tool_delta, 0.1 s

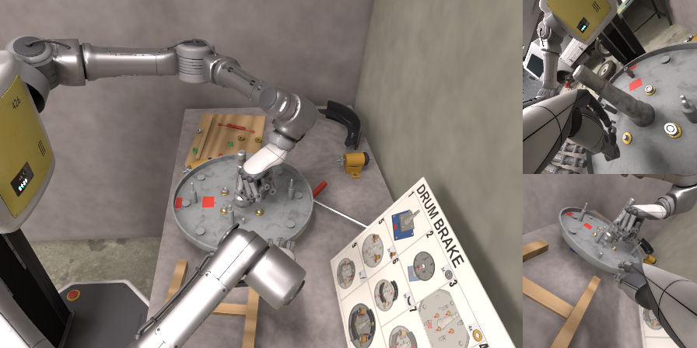R 23 725 470, 0 100 1, 12 -1 99, 39, tips 31 105 101, 29 155 105, 5 165 111, -19 156 105. L -3 678 691, 9 98 -19, 89 1 46, 4, tips 18 -38 122, 19 -67 124, 7 -49 68, -11 -47 60. Base. Camera 804, 0 65 76, 100 0 0

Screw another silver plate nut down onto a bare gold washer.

R500499502502500500498t500500500i500500500m500496505r500500501 L502501513499500500496t499496498i501504498m500501502r500501502 B500500500
